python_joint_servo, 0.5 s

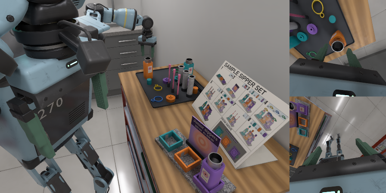R joints 131 37 -73 101 -63 115 -107, 395 -174 458, 0 0 -100, 0 -100 0, 110. L joints 91 134 -91 96 100 -76 -128, 47 726 179, 1 0 -100, -100 -3 -1, 60. Torso joints 478. Base. Camera 598 -313 658, -40 71 -57, 88 47 -2
right.servo_j([2.283, 0.638, -1.279, 1.757, -1.096, 2.010, -1.864])
right.gripper.move(0.110)
left.servo_j([1.587, 2.342, -1.596, 1.674, 1.751, -1.320, -2.233])
left.gripper.move(0.060)
torso.move(0.478)
base.move(0.000, 0.000, 0.000)

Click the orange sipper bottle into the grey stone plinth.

left.servo_j([1.614, 2.321, -1.685, 1.666, 1.726, -1.253, -2.266])
